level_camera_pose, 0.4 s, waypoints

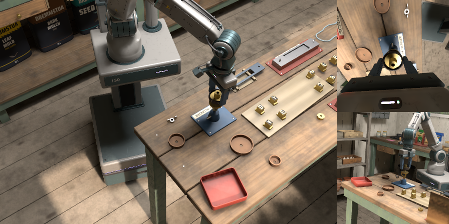R 169 938 821, -1 100 0, -48 0 88, 56. Camera 1890, 0 78 62, 100 0 0
R542735455499600500452500588056

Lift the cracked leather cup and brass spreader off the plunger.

R540725447499600499452500588044
